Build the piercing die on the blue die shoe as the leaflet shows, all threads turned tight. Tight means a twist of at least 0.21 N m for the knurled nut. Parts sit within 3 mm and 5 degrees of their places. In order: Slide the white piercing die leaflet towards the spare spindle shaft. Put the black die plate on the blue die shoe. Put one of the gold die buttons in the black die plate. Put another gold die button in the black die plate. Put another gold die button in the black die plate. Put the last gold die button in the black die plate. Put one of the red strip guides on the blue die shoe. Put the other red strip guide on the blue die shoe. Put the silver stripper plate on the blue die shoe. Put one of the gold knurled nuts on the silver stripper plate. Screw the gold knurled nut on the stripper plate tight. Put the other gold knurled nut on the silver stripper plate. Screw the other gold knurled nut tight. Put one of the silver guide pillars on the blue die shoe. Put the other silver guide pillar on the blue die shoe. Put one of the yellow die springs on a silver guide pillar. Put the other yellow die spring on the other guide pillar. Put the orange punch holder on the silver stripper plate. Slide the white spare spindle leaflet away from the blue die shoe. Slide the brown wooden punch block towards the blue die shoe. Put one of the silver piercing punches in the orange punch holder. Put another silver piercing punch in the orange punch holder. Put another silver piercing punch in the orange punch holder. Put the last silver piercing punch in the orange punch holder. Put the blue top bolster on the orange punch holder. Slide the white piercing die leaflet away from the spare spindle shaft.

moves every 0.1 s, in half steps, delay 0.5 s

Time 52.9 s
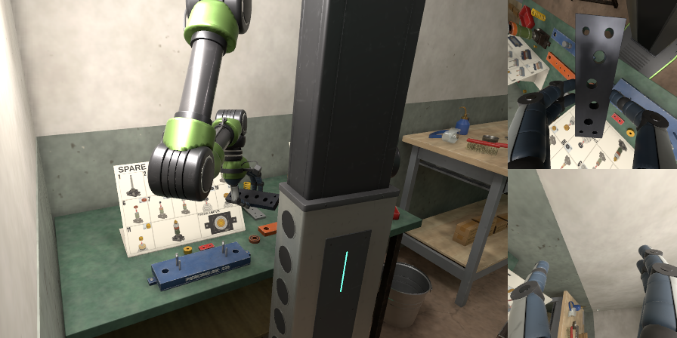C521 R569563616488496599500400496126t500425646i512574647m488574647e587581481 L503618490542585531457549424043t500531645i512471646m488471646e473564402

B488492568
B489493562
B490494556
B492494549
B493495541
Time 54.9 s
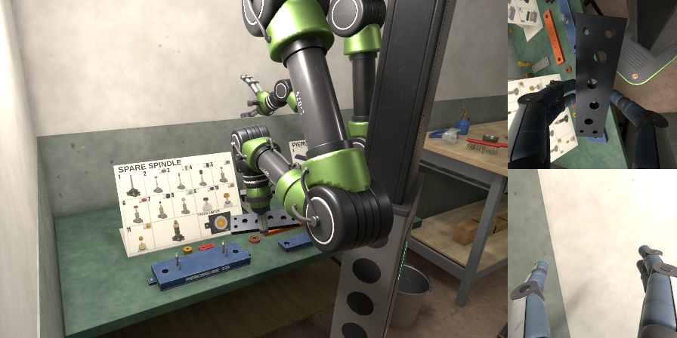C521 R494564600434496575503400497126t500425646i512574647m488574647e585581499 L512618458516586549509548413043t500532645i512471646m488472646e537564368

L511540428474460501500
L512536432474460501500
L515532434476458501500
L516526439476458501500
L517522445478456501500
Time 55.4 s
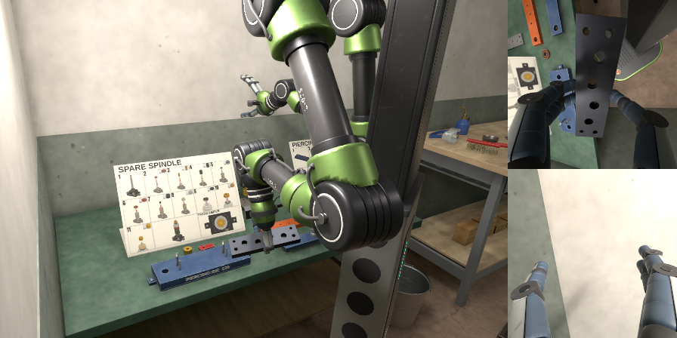C521 R494564600434496575503400496126t500425646i512574647m488574647e585581499 L512627446508593537527534410043t500532645i512471646m488472646e539560365

L517516454480456502500
L514512462482454502500
L515510472486454501500
L515506483488454501500
L513502493492452502500
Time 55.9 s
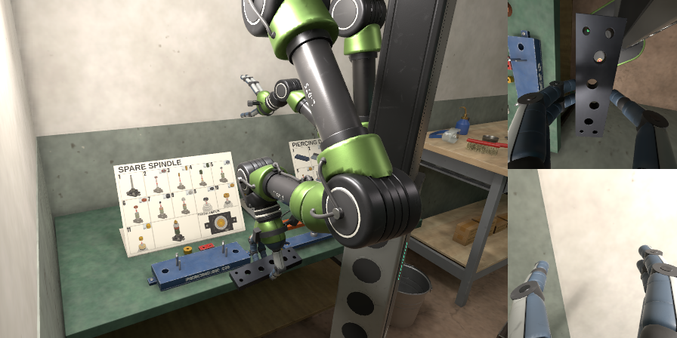C521 R494563600434496575503400496126t500425646i512574647m488574647e585581499 L514636432498598520553518417043t500532645i512471646m488471646e543556361

L511498502494452501500
L507496513496452501500
L505494522498452500500
L502490530500452500500
L500488537502452500500
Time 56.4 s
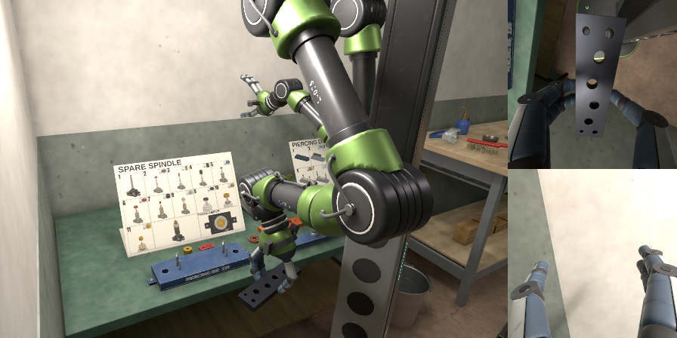C521 R494563599434496575503400496126t500425646i512574647m488574647e585581499 L516640424493600506577510437043t500532645i512471646m488471646e546554361

L495484542504452499500
L492484547506452499500
L488482550508452498500
L485480552508452498500
L481478553508452498500
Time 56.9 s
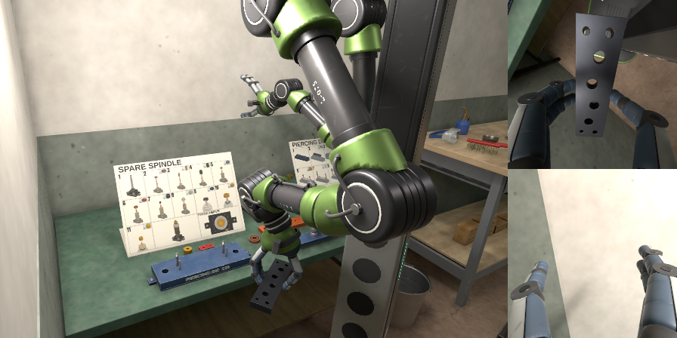C521 R494563599434496575503400496126t500425646i512574647m488574647e585581499 L518641426491600500594509467043t500532645i512471646m488471646e548555363

L479476554506452499500
L475476554506452499500
L474476552506452499500
L472478551506452499500
L471478547506452499500
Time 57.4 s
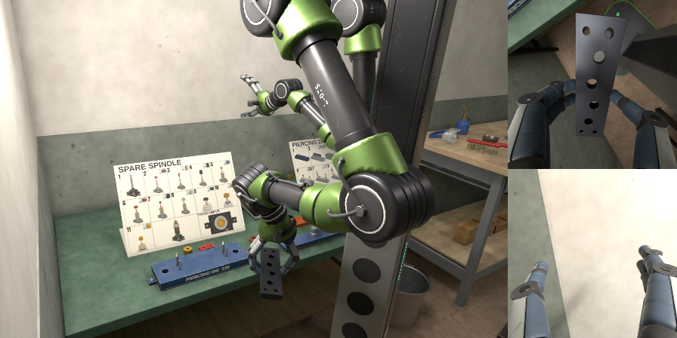C521 R494564600434496575503400496126t500425646i512574647m488574647e585581499 L516639435492600500600508501043t500532645i512471646m488471646e551557368

L470480541503452497500
L469482537502450498500
L470484533500450498500
L470486531500452498500
L469490527500452498500
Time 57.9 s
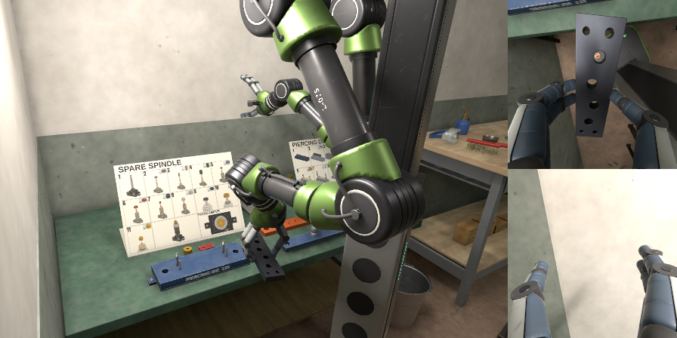C521 R494564600434496575503400496126t500425646i512574647m488574647e585581499 L511635446492600501593507536043t500532645i512471646m488471646e550561373

L468492523498452498500
L470494521498452498500
L469496519498452498500
L471498516497452497500
L469500517497452497500
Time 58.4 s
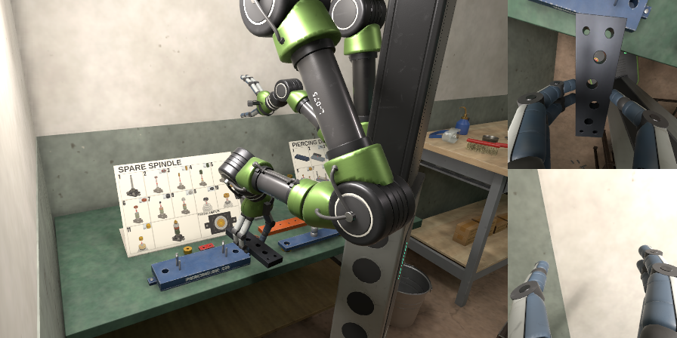C521 R494564600434496575503400497126t500425646i512574647m488574647e585581499 L505633454494600499575505566043t500532645i512471646m488471646e549565377

L470502514498452498500
L470504514498452498500
L468504515498452498500
L468506515500452498500
L468508515500450500500
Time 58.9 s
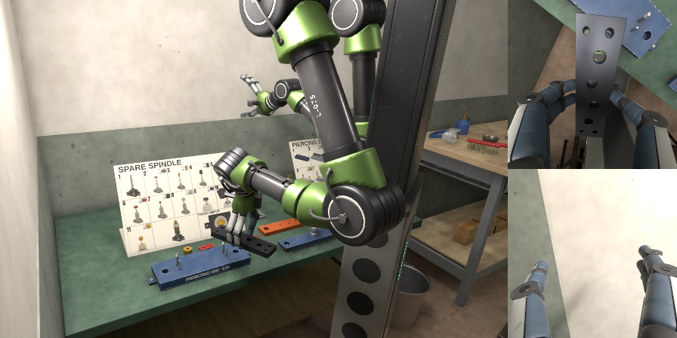C521 R494564600434496575503400497126t500425646i512574647m488574647e585581499 L498633459497600496548505588043t500532645i512471646m488471646e548567381

L466510515500450502500
L466512515502452502500
L464512516502452502500
L464516516505452503500
L461520517505452503500
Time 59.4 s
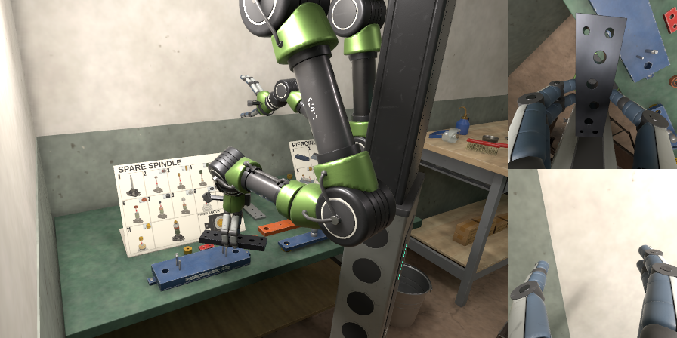C521 R494564600434496575503400497126t500425646i512574647m488574647e585581499 L492635462501600493515507599043t500532645i512471646m488471646e546570385

L461528517507454505500
L460536515508456507500
L470544513508466507500
L481546508505478505500
L492532502
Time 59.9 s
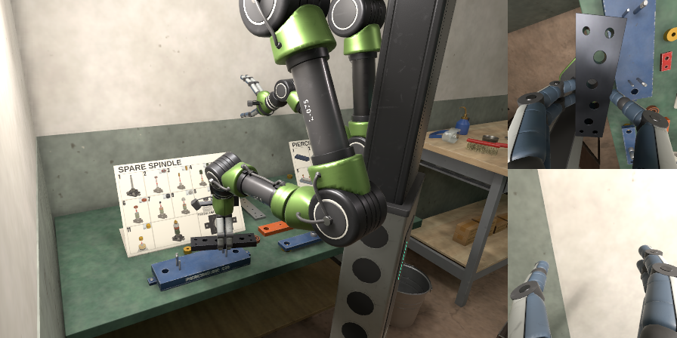C521 R494564600434496575503400497126t500425646i512574647m488574647e585581499 L484639465503600495480506598043t500532645i512471646m488471646e543572387

L498514500
L500500500
hold
hold
hold
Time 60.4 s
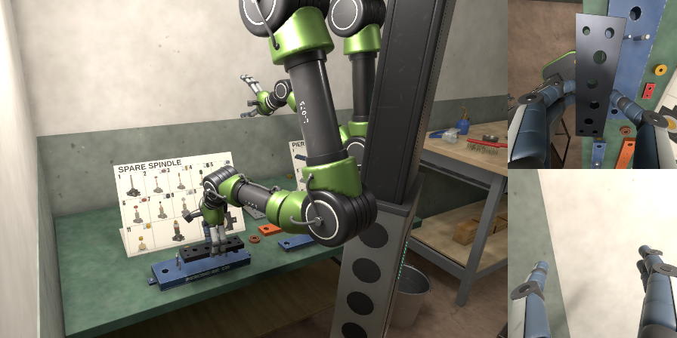C521 R494564600434496575503400497126t500425646i512574647m488574647e585581499 L477648469501600500453500588043t500532645i512471646m488471646e540574390

hold
hold
L502492498
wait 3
L488494521500498500500
L474494542
L461498566
L456502573502500500500
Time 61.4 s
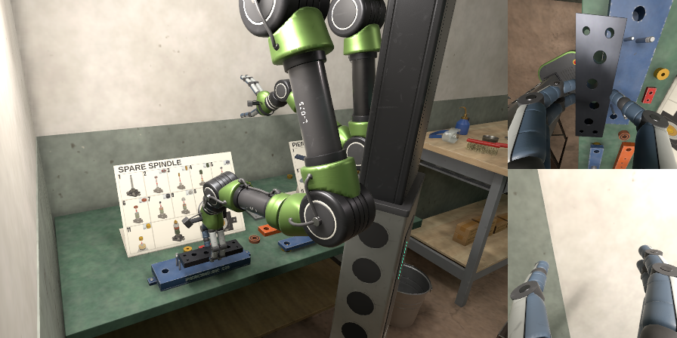C521 R494564600434496575503400497126t500425646i512574647m488574647e585581499 L476651469500600500452500588043t500532645i512471646m488471646e540574390

L462504563
L473504545
L487506523
L496504509
L500504502
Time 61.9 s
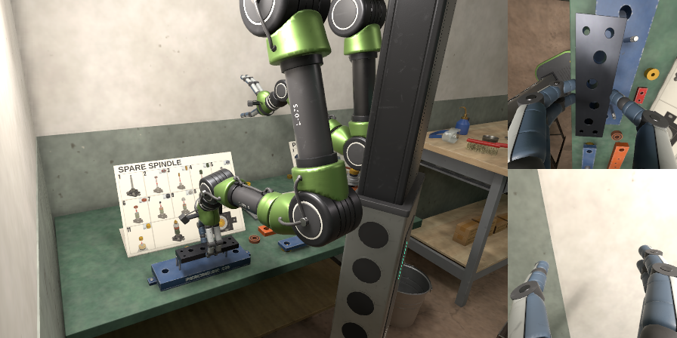C521 R494564600434496575503400497126t500425646i512574647m488574647e585581499 L472651475500600500451500587043t500532645i512471646m488471646e536577394

L502504500
L500504500
L500504500
L500506500
L502506500
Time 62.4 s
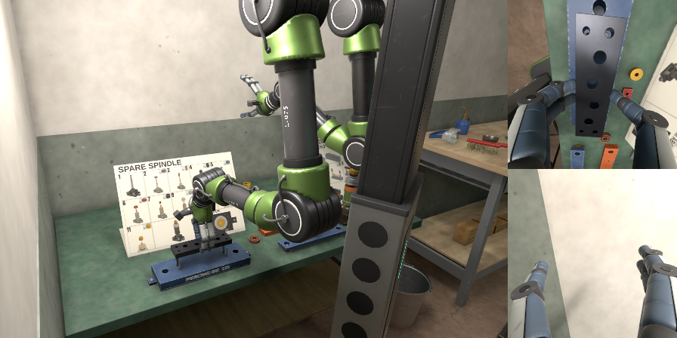C521 R494564600434496575503400497126t500425646i512574647m488574647e585581498 L468654483501600501451499587043t500532645i512471646m488471646e529580401

L502504500
hold
hold
hold
L502504500
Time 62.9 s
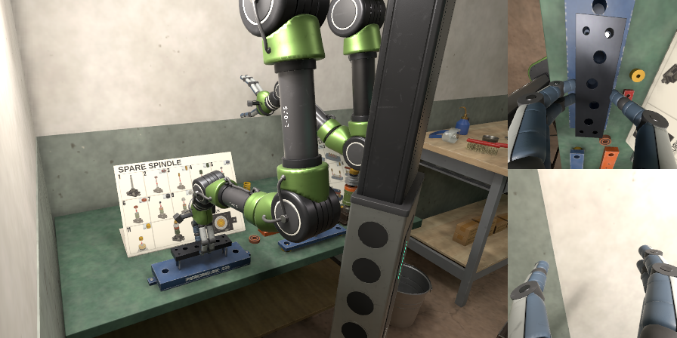C521 R494564600434496575503400497126t500425646i512574647m488574647e585581499 L467656483501600501451499587043t500532645i512471646m488471646e528580402

L502514500
L502524500
L502528500
L502528500
L502536498
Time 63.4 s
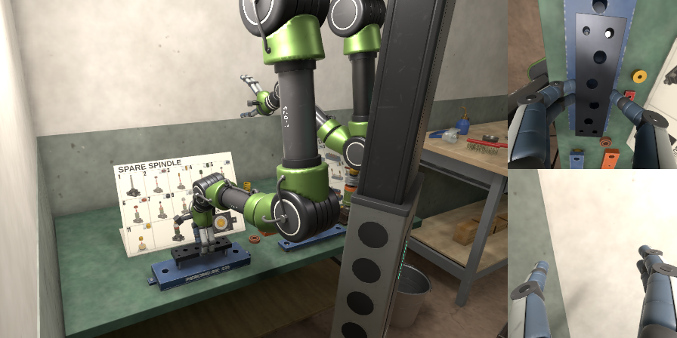C521 R494564600434496575503400497126t500425646i512574647m488574647e585581499 L468657483501600501451499587043t500532645i512471646m488471646e528581402

L502538498t500470489i500525494m500525493
L503540495
L503538495
hold
hold
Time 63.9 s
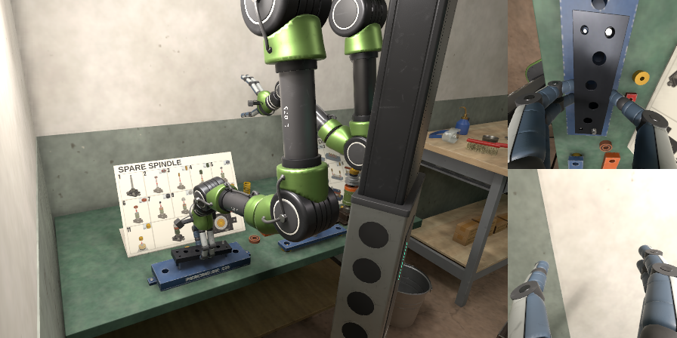C521 R494563599434495575503400496126t500425646i512574647m488574647e585581499 L467661484500600502451498587043t500530644i512470645m488470646e527581403

hold
hold
hold
L502502498t500484496i500513497m500513497
Lt500499500i500500501m500499500
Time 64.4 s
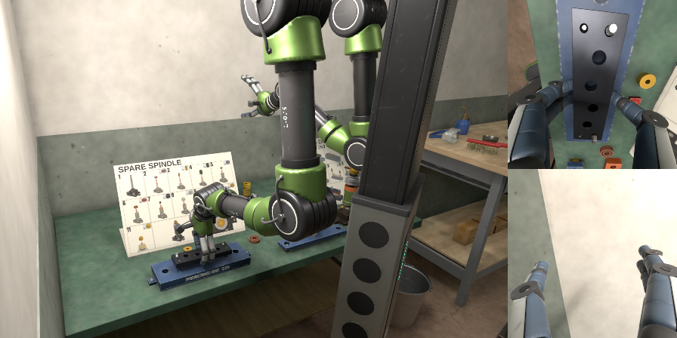C521 R494564600434496575503400497126t500425646i512574647m488574647e586581498 L468666484501600501451499587043t500530644i512469647m488469647e527581404

Lt500501500i500498500m500498500
Lt500502500i500497500m500497500
Lt500503500i500496500m500497500
Lt500507500i500493500m500493500
Li500492500m500492500
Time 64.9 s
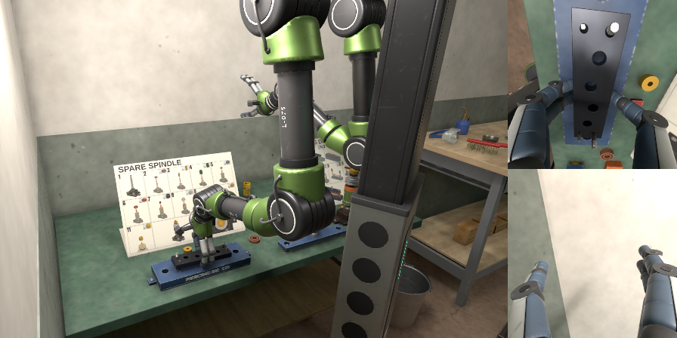C521 R494564600434496575503400497126t500425646i512574647m488574647e585581499 L467666484500600501451499587044t500531644i512469647m488469647e526581404

L503502497i500492500m500493500
Lt500502501m500495500
Li500496500
hold
Li500498500
Li500499500
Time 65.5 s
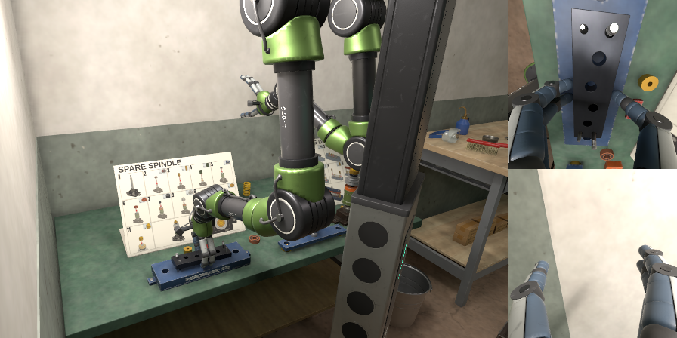C521 R494564600434496575503400497126t500425646i512574647m488574647e585581499 L467666484500600501451499587058t500538645i512463647m488463647e526581404

Lm500499500
Li500500501
Li500501501m500499500
L502500498m500500501
L502496498i500502500m500502500
L502492498
L502482500
L500472500
L500468500
L500468498t500496500i500504500m500504500
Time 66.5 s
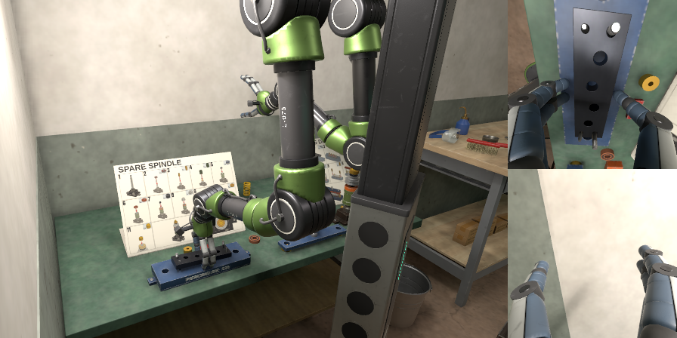C521 R494564600434496575503400497126t500425646i512574647m488574647e585581499 L468666483500600501451500587064t500540646i512459647m488459647e526581404

L497472497t500488500i500512500m500512500
L493478495t500488500i500512500m500512500
L484486493t500488500i500512500m500512500
L476492491t500487500i500512500m500512500
L469496488t500489500i500512500m500512500
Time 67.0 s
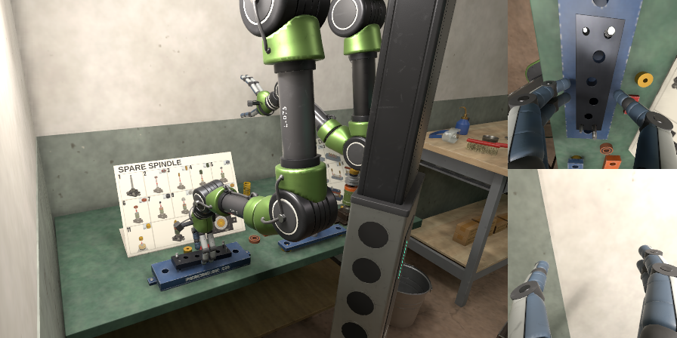C521 R494564600434496575503400497126t500425646i512574647m488574647e585581499 L468662483500600501451499587062t500540646i512461647m488461646e527581403

L466500485t500492497i500506498m500506498
L468500486t500497500i500503500m500503500
L470500486t500494498i500505499m500504499
L473498489t500485494i500512496m500512496
L479498490t500499500i500501500m500501500
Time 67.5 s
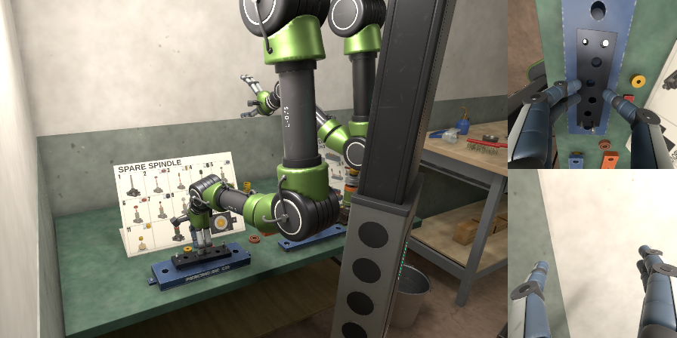C521 R494564600434496575503400497126t500425646i512574647m488574647e585581499 L465658482500600501451499587026t500522646i512478647m488478647e528581403

L486498493498500500500t500506503m500498502
L495500495t500509504
L500500498498500502500i500498501m500498501
L502500500498500502500
hold
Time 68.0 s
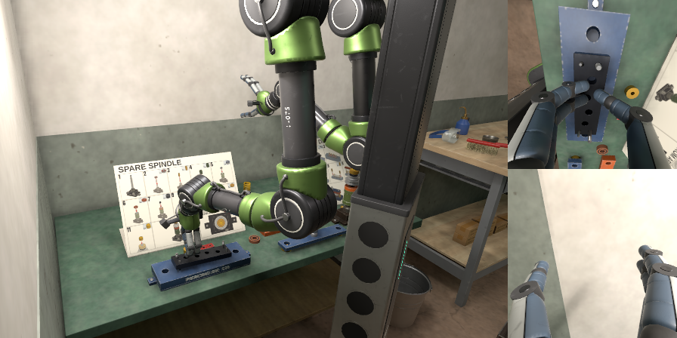C521 R494564600434496575503400497126t500425646i512574647m488574647e585581499 L458659480501600501451499587001t500508642i512489644m488489644e528581407

hold
L500502500
L500506500
L500510500
L502510498
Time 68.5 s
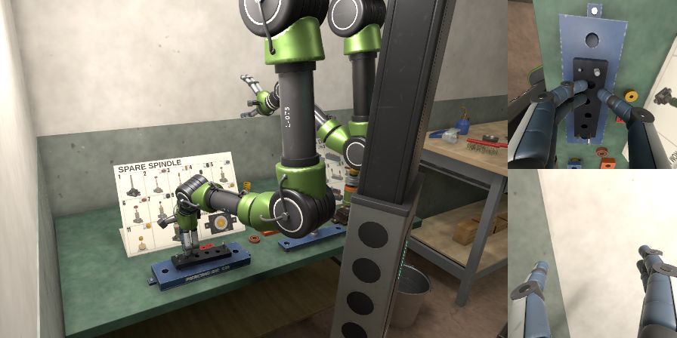C521 R494564600434496575503400497126t500425646i512574647m488574647e585581499 L457659479500600500451500587014t500516646i512485646m488485647e528582408

L502510498
L502512498
L502512500
L500512500
L500510500
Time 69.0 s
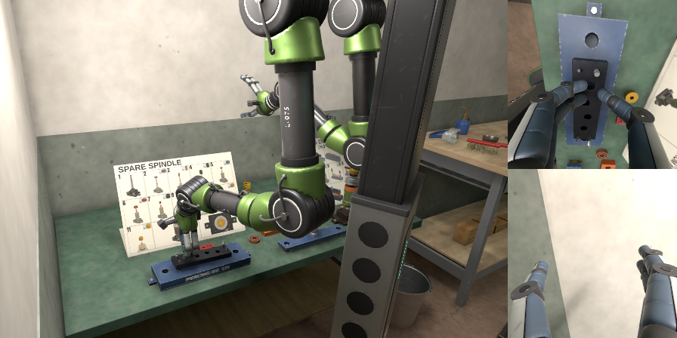C521 R494564600434496575503400497126t500425646i512574647m488574647e585581499 L457660479500600500451500587014t500516646i512484646m488485647e527582408

L500510500
hold
L502506498
hold
hold
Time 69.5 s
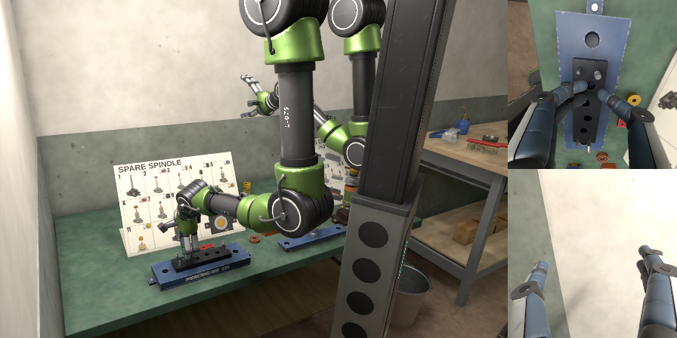C521 R494564600434496575503400497126t500425646i512574647m488574647e585581499 L457662479500600500451500587014t500516646i512484646m488485647e527582408

R516514507496500489500t500508500i500492500m500492500 L502486498t500502500
R535530513490498473500t500512500i500488500m500488500 L501460496
R562546522485496456500t500511500i500489500m500489500 L497424495496508501500
R585556523480494445500t500510499i500490499m500490499 L494400491490518502500t500500501
R603560525478492437500t500511500i500489500m500489500 L488402482484534503500t500499500
R618558524480492435500t500511500i500489500m500489500 L480418476478550505500
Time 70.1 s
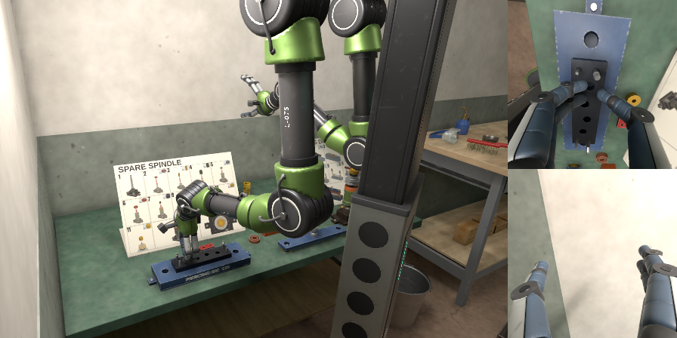C521 R494564600434496575502400497126t500425646i512573647m488573647e585581499 L457663480499600500451499587014t500516645i512485646m488485646e527582409

R626552524482492434500t500512500i500488500m500488500 L472434473477560507500
R630544524482494436500t500511500i500489500m500489500 L468444474475564509500
R632540525483496440500t500511500i500488500m500488500 L464448475478566513500
R633536527486500442500t500511500i500488500m500488500 L462450475480566512500
R633536527484502446500t500512500i500488500m500488500 L459450478483566514500
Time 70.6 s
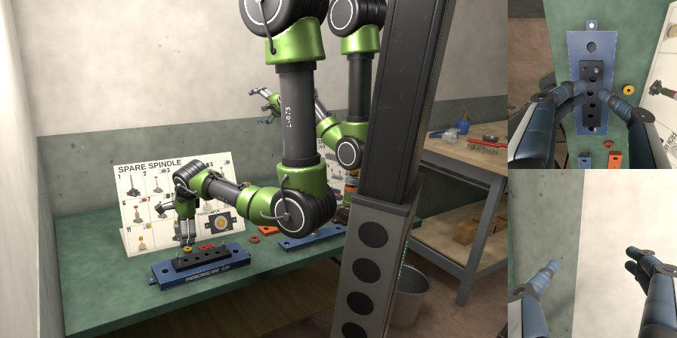C521 R509575604435527571469405508093t500444646i512554647m488554647e580582499 L455647477498600495462504592015t500517646i512485646m488484646e528582408

R633538527485506448500t500512500i500488500m500488500 L457448479483566516500
R631544528483508450500t500512500i500488500m500488500 L455448481483566518500
R630550526482510453500t500503499i500497499m500497499 L453446481484564520500
R627558520479512457500t500513496i500490497m500490497 L451442480482564522500
R622566515476514462500t500503500i500498500m500498500 L450440478483562524500
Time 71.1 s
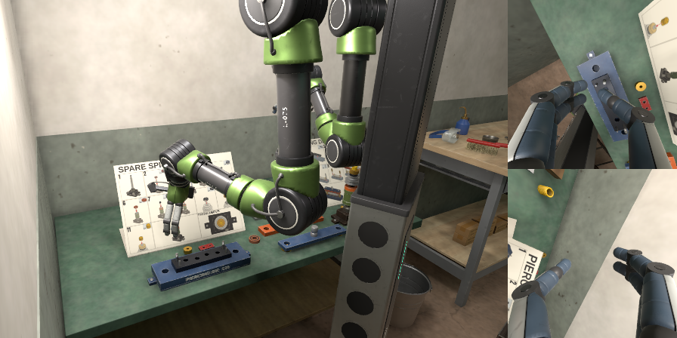C521 R536585609451560563432428516057t500462646i512536647m488536647e573583505 L448636472484597483506518598015t500516645i512485646m488484646e525582412

R616578506473516467500t500511497i500491498m500491498 L449434474479562527500
R610586497470518474500t500499501i500500501m500500501 L449432470478560529500
R602596489467520478500t500506498i500495499m500495499 L446426467476556534500
R594600480466520483500t500514495i500489497m500489497 L443422465475554536500
R586606472467522487500t500501500i500499500m500499500 L443416463474550542500
